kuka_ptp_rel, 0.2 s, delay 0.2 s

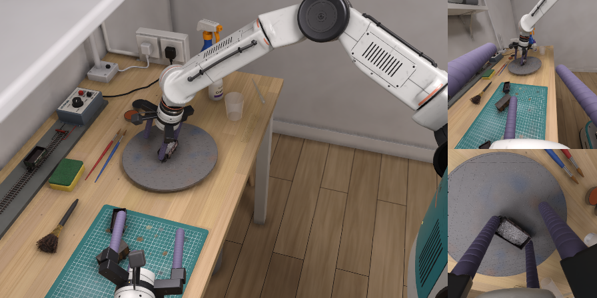R joints 119 20 20 70 -32 -44 126, 809 -306 859, 32 -3 -95, 94 -8 33, 79. L joints 127 52 29 107 63 -51 61, 636 116 1045, 30 -95 -7, -95 -31 7, 116. Torso joints 691. Camera 325 555 1767, 23 -68 -69, -95 -30 -2

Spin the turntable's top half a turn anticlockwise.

R: GRIP(97.8)
